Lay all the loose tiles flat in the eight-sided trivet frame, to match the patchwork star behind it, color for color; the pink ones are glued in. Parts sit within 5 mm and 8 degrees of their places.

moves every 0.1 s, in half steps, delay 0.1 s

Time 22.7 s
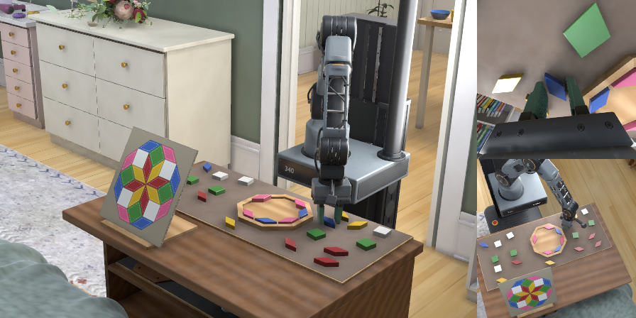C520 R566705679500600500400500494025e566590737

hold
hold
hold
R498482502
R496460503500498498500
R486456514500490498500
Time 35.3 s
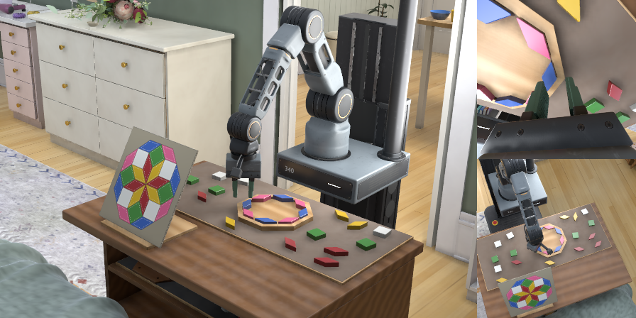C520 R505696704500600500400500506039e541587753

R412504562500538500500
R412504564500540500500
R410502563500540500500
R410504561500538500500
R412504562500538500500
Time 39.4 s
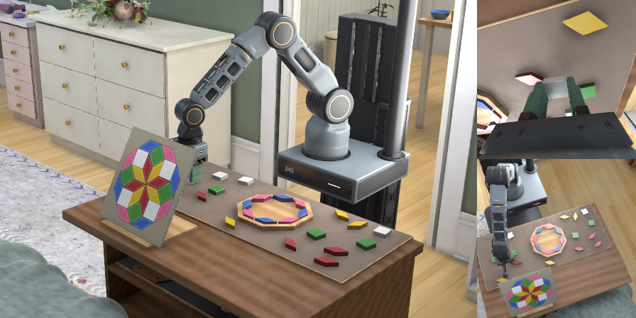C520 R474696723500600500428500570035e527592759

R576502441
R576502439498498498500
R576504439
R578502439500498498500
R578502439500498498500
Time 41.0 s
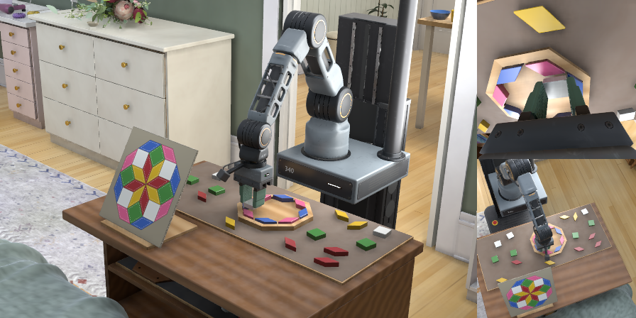C520 R515699692500600500426500567035e544589746

R498506502
R498510502500502498500
R498516504
R498516504500500500500
R496514501
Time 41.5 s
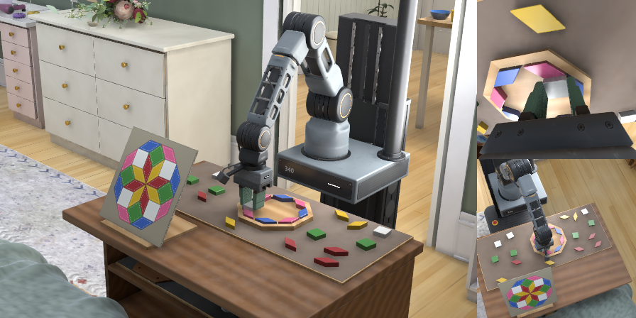C520 R515701693500600500426500568035e543590745

R496508501500500500514
R496504501500500500507
R498502502
hold
hold
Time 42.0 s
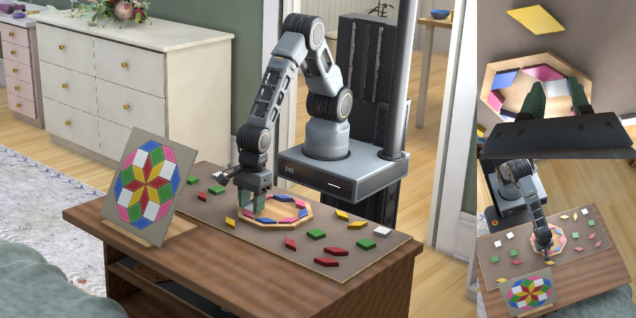C520 R514702693500600500426500568042e543591744

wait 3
R498490502
R496476503500500500506
R483472520
R469478539
R451490558500498498500
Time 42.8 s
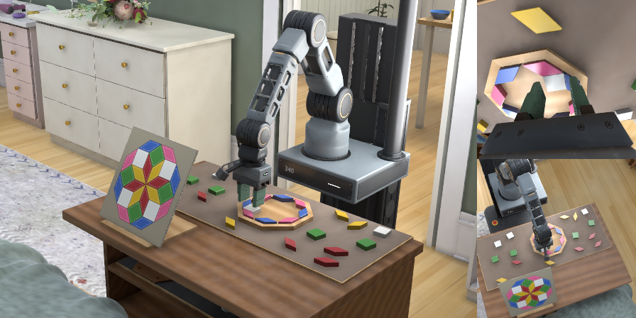C520 R512697695500600500426500568048e544588749

R439498571
R434502579500498500500
R436502579
R434504579500498500500
R434504581502498500500
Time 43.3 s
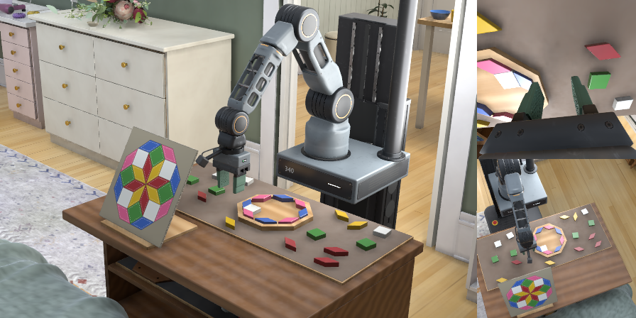C520 R497696714500600499425501566048e537587757

R434504581502498500500
R434502579
R434502579500498500500
R434504577502498500500
R439514571502498500500
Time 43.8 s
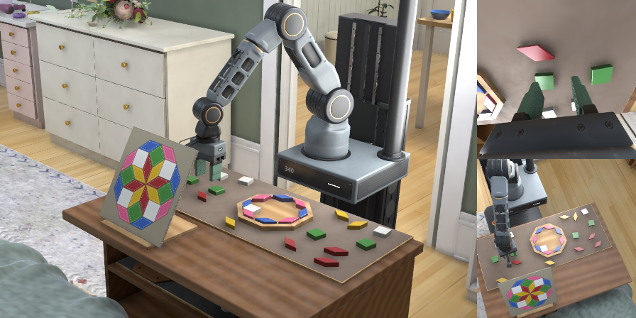C520 R479696735500600499424501565048e529588766

R448524560
R462528544
R475524527
R486516512500498500500
hold
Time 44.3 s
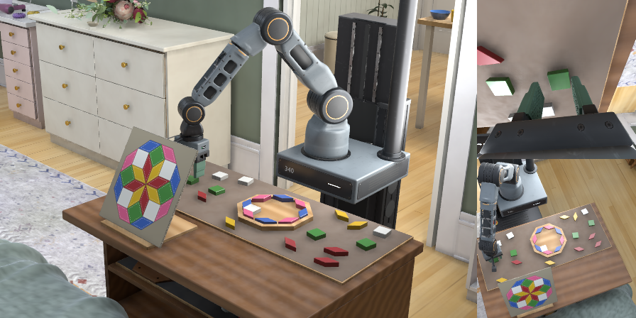C520 R469701747500600500423500564048e522593769

hold
hold
R496516500
R496528500500500500481
R496524500
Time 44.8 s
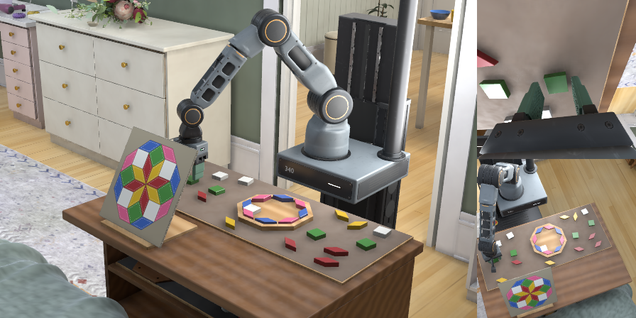C520 R469704746501600500423501564048e521594768

hold
hold
hold
R498504502
hold
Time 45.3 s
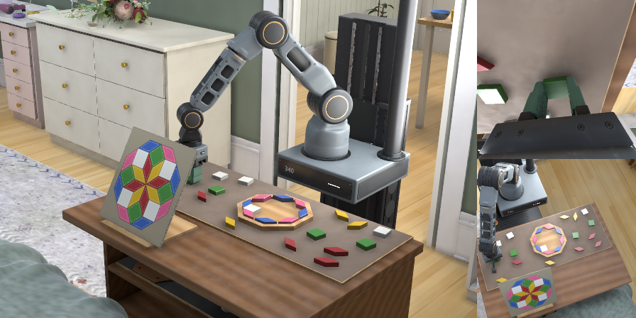C520 R469705746500600500423500564035e520595768

hold
R498482502
R500462498
R516456484500492500500
R536466466502484500500
R559482447500474500500
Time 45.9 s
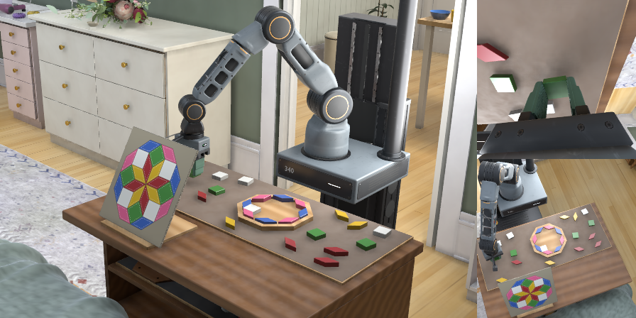C520 R473697743500600500419500559035e527590768

R575496435500468500500
R579502429500466500500
R581502427500464498500
R581502427498464498500
R581502427498466498500
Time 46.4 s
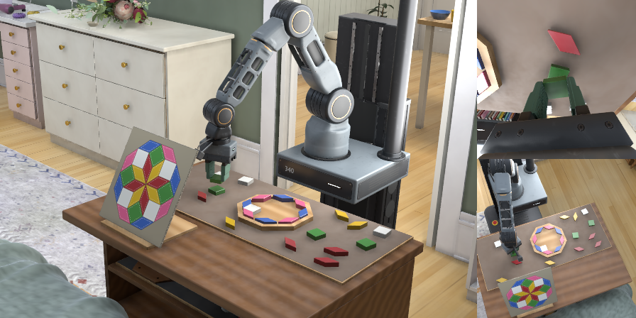C520 R494696724500600501405499531035e538585761

R583502428498466498500
R581504429498464498500
R572508436500468500500
R561512445500474500500
R545516459498480498500
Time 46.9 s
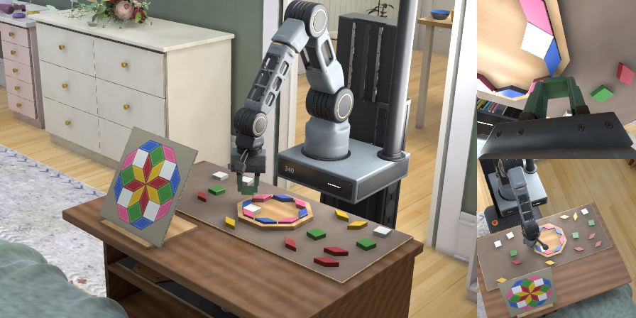C520 R515697707499600501400499502035e547584754

R527516473498486498500
R512510487
hold
R498502502
hold
hold
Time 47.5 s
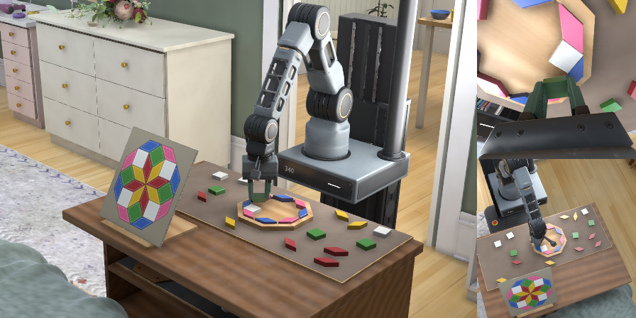C520 R519699703500600500400500496035e547585752

R496504501
R496508503
R496514503
R498516504
R496514503
R496512503500500500514
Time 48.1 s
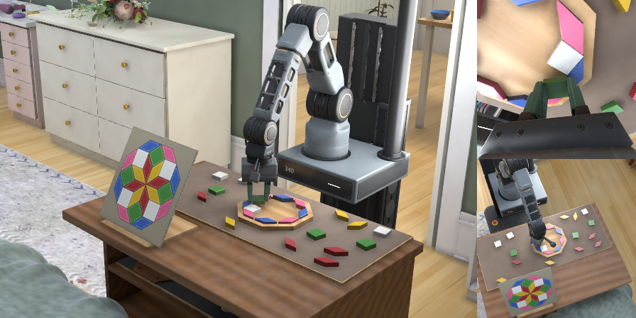C520 R519701704500600500400500496035e546586750

R496508501500500500507
hold
hold
hold
hold
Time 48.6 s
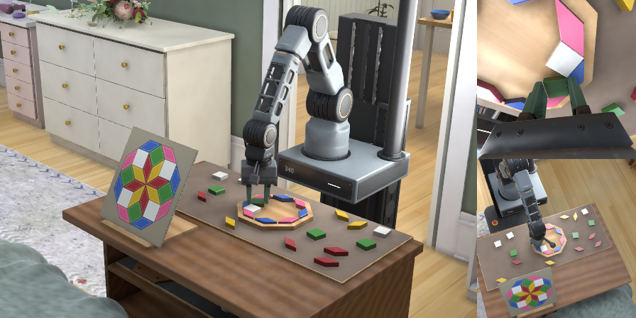C520 R519702704500600500400500496042e546586750

hold
hold
R498488504
R495476505500502500506
R487474523500508500500
R477480541500516498500
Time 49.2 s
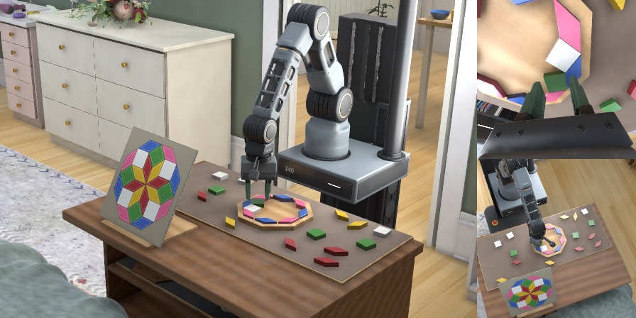C520 R518698705500600500400500498042e547584753

R464488564500524498500
R456498581500532500500
R453502587500536500500
R451502587500536500500
R451504589502536500500
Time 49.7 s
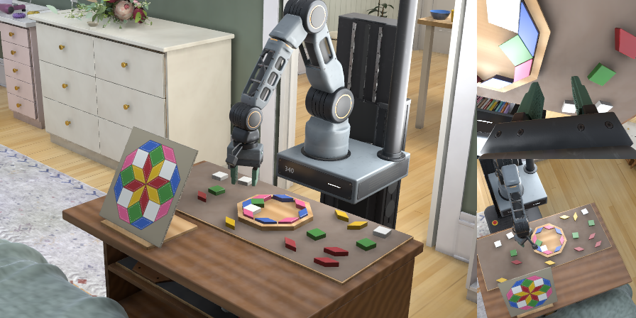C520 R507696725500600499404500527048e545581763

R453504589502536500500
R453504589500536500500
R451506587500534500500
R456514579502532500500
R461524568502528500500
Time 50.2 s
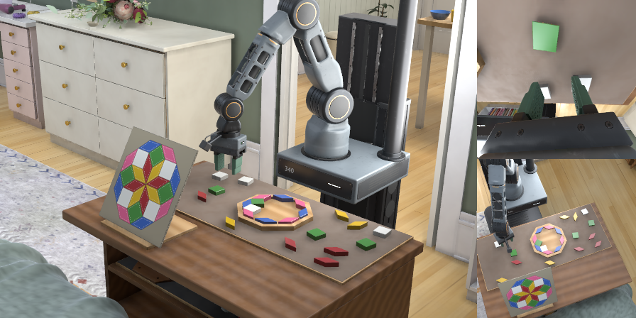C520 R495697748500600499417501556048e540582771

R472528549502520500500
R480526532502512500500
R490514517
R495506507500502500500
hold
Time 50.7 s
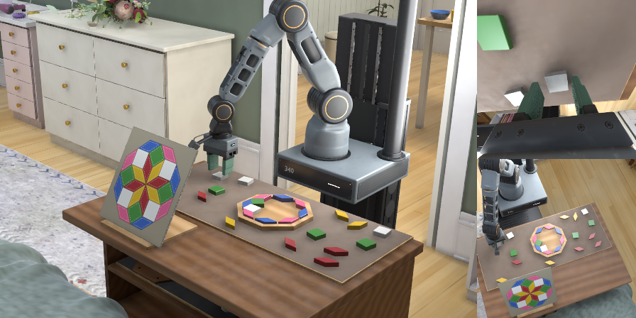C520 R491701755500600500423500564048e534584773

hold
R496516500
R496528500500500500481
R496524501
R496510501
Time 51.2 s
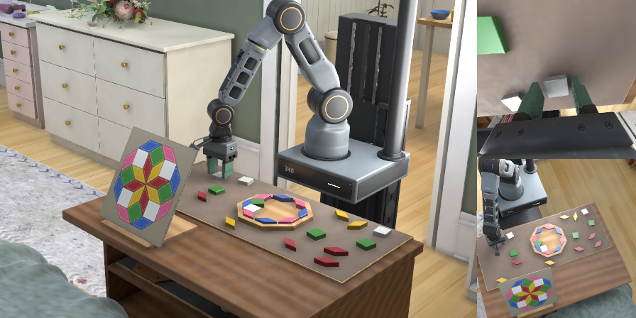C520 R490705755500600500423500564048e532585772

hold
hold
hold
hold
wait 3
R498482502
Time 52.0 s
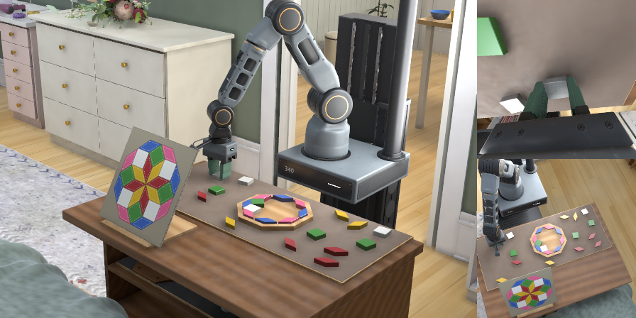C520 R490705755500600500423500564035e531586772

R502462498
R514456484500502500500
R526466465
R543482445
R557496430
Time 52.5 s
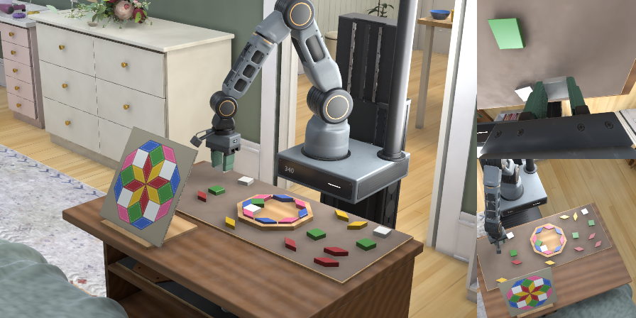C520 R495696750499600500424499565035e542581772

R562502423498502498500
R562502421
R562502421498502500500
R562502421498502500500
R562502421498502498500
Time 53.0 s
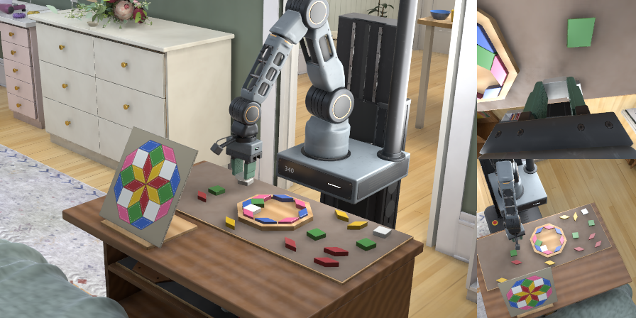C520 R512696729499600501425499566035e549580765

R560504423498502498500
R555510430
R548514439
R534516456498502498500
R520514472
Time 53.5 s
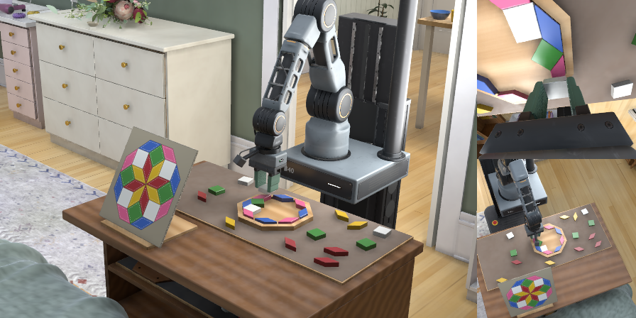C520 R527697711500600501426499567035e553581757

R508510487
hold
hold
R498502502
R498504502
R498506502
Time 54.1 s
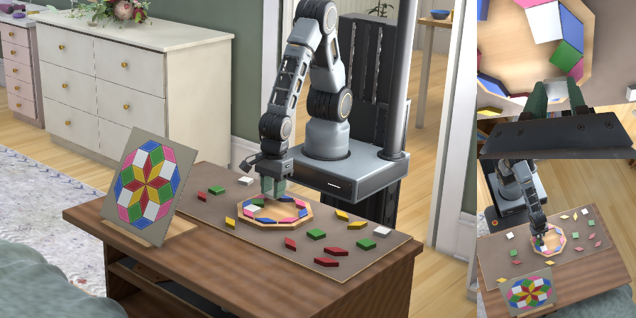C520 R529699708500600500426500568035e552582755

R496508503
R498512504
R498516504
R498516504
R497512506500500500515
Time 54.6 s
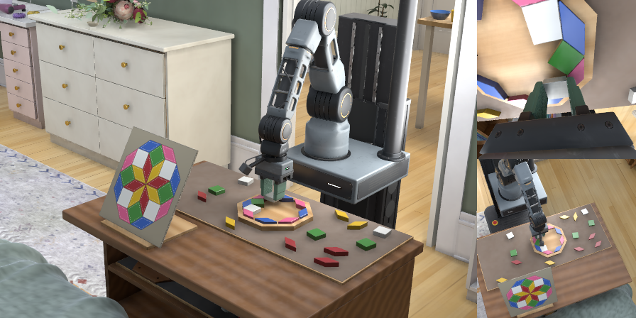C520 R529701708500600500426500568035e551583754

R497506506500500500507
hold
R498502502
hold
hold
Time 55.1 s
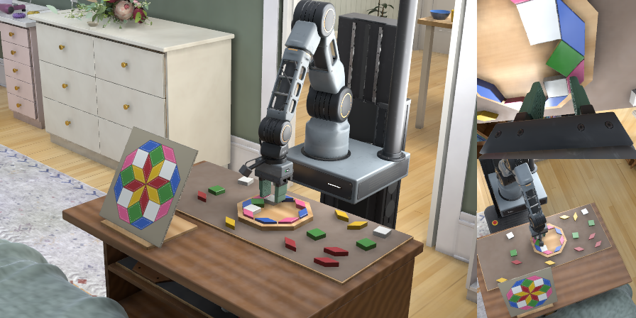C520 R529702709500600500426500568042e551583753

hold
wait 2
R498490502
R495476505500500500506
R485474524500496500500
R474480547500494500500
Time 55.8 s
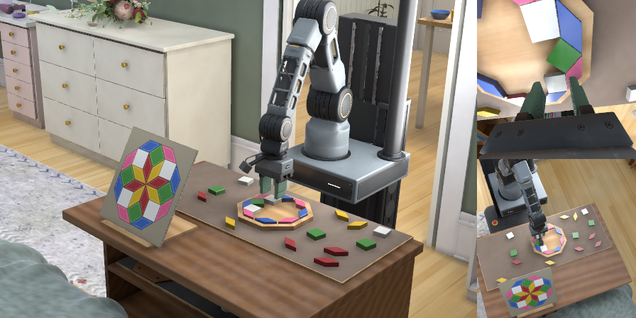C520 R528698711500600500426500567042e553581757

R463488574500490500500
R455496591500488500500
R450502599502486500500
R450506599502486500500
R455514591502488500500
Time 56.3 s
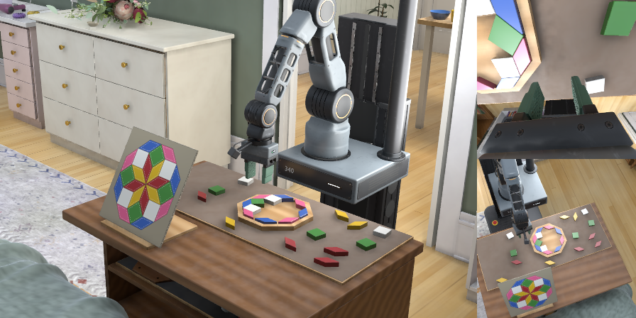C520 R517696733500600500419500558048e551578768

R460522580502490500500
R469526557502492500500
R479526538
R490518519
R495508507
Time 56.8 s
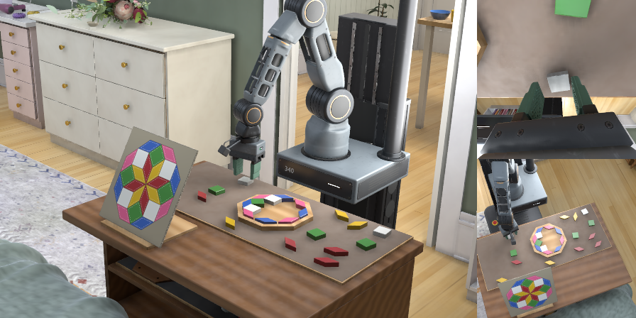C520 R511701746500600500416500554048e545580770

hold
hold
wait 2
R496502503
hold
hold
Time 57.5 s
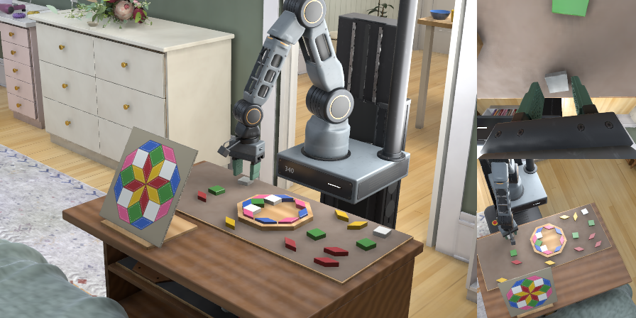C520 R510701746499600500416499554048e545580771

hold
R498516502
R498528504500500498481
R496524503
hold
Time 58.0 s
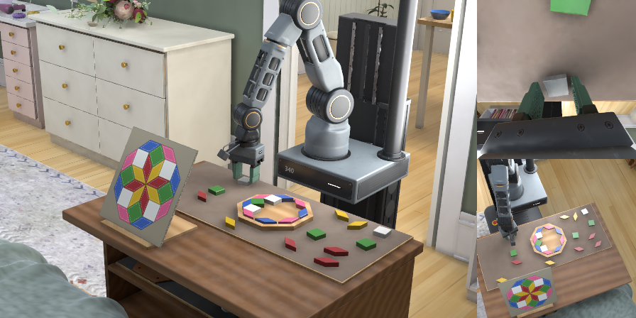C520 R510705747500600501416500554048e542581769

hold
hold
hold
hold
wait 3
R498482502
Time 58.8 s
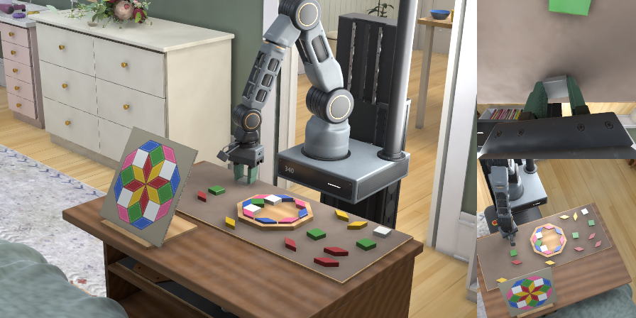C520 R510705747500600500416500554035e542581769

R500462498
R512458481500502500500
R525468461500504500500
R538482438498506500500
R550496422498506498500
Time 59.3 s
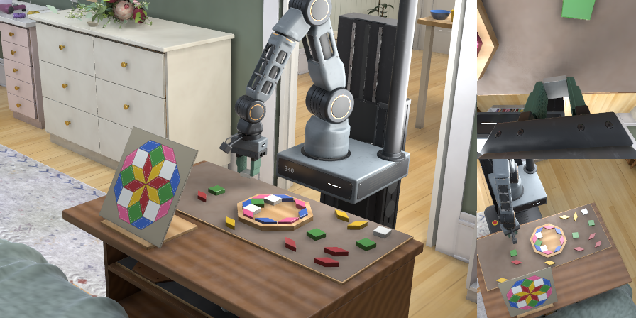C520 R514696741499600501417499556035e552578771

R555502414498508498500
R555504412498508498500
R555502412498508498500
R555502412498508498500
R555502412498508500500
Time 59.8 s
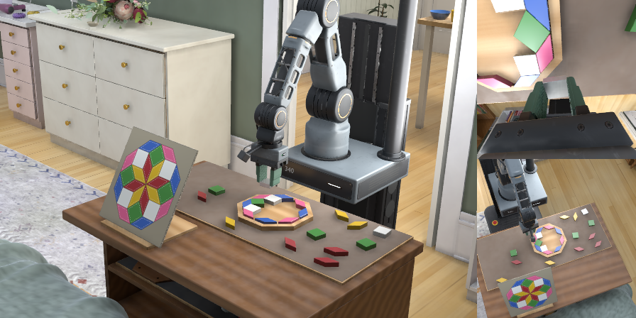C520 R530696718500600501421499562035e556579762

R553504414498508500500
R550510422498506498500
R543514433498506498500
R530516451
R518516470498502500500
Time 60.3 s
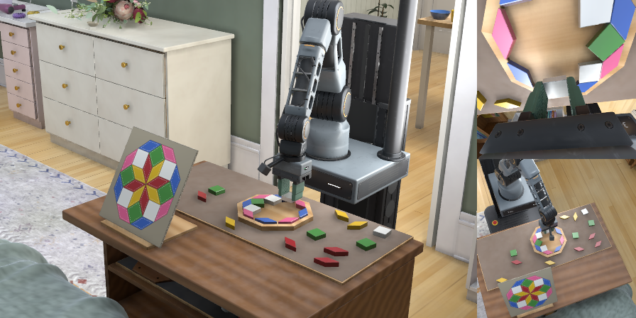C520 R543697697500600500425500567035e558583751

R508510485
hold
R498502502500500498500
hold
hold
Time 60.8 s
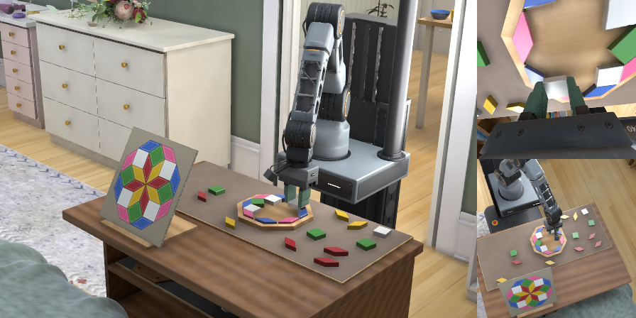C520 R545699694500600500426500567035e558584749

R498504502
R498508504
R498512504
R498516504
R500514502
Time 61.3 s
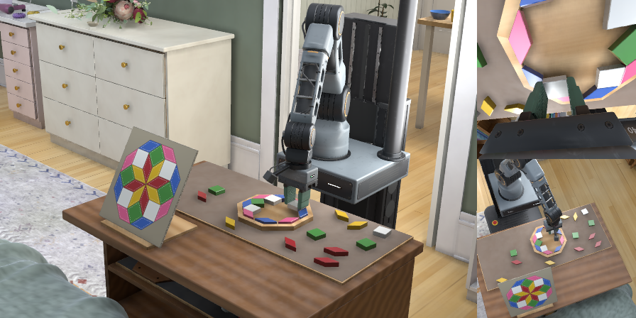C520 R545701695500600500426500567035e558584748

R502512500500500500515
R502506500500500500507
hold
R498502502
hold
